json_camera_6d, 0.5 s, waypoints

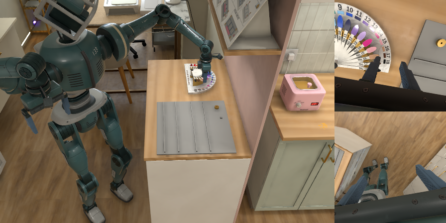R -376 27 986, 1 73 68, -68 50 -53, 110. L 219 -198 1799, 1 73 68, 3 68 -73, 44. Base. Camera 1191, -1 -73 -68
{"right": {"position": [-0.376, 0.027, 0.986], "rotation": [0.729, 0.460, -0.507, -0.685, 0.499, -0.531], "gripper": 0.110}, "left": {"position": [0.219, -0.198, 1.799], "rotation": [1.000, -0.027, 0.014, 0.029, 0.682, -0.731], "gripper": 0.044}, "base": [0.000, 0.000, 0.000]}

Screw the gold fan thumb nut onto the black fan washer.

{"right": {"position": [-0.376, 0.027, 0.986], "rotation": [0.729, 0.460, -0.507, -0.685, 0.499, -0.531], "gripper": 0.110}, "left": {"position": [0.282, -0.068, 1.727], "rotation": [0.999, -0.030, 0.013, 0.030, 0.679, -0.733], "gripper": 0.044}, "base": [0.000, 0.000, 0.000]}
